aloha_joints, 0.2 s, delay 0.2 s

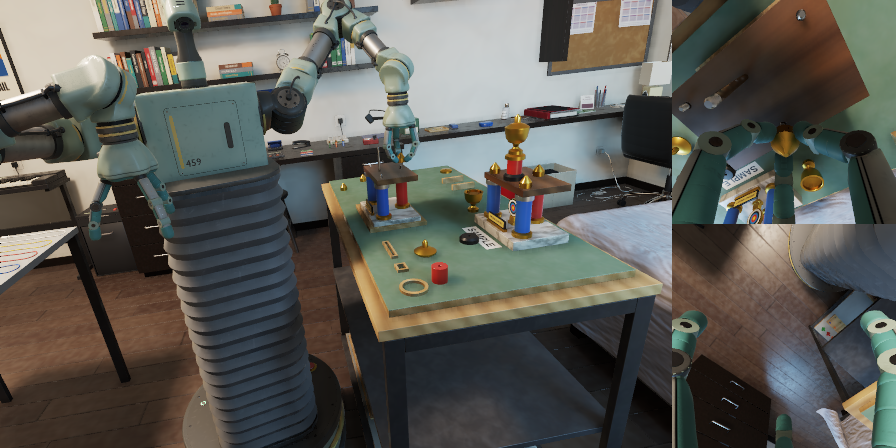R joints 96 38 -74 130 -119 127 139, 354 -147 233, 0 0 -100, 0 100 0, 142, tips 0 -82 147, 71 41 147, -71 41 147. L joints 38 145 -73 134 -83 60 134, 89 526 196, 0 0 -100, -96 29 0, 20, tips 0 18 147, 14 -8 146, -17 -10 146. Torso joints 384. Base. Camera 1116 -33 463, -88 29 -37, 35 93 -10
[0.663, 2.536, -1.266, 2.332, -1.453, 1.043, 2.338, 0.14, 0.000, 0.018, 0.147, 0.014, -0.008, 0.146, -0.017, -0.010, 0.146, 1.670, 0.667, -1.296, 2.269, -2.076, 2.216, 2.428, 1.00, 0.000, -0.082, 0.147, 0.071, 0.041, 0.147, -0.071, 0.041, 0.147, 0.384, 0.000, 0.000, 0.000]

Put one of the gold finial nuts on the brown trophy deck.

[0.660, 2.524, -1.274, 2.347, -1.473, 1.024, 2.373, 0.03, -0.001, 0.005, 0.141, 0.002, 0.000, 0.140, -0.002, 0.001, 0.138, 1.670, 0.667, -1.296, 2.269, -2.076, 2.215, 2.428, 1.00, 0.000, -0.082, 0.147, 0.071, 0.041, 0.147, -0.071, 0.041, 0.147, 0.384, 0.000, 0.000, 0.000]
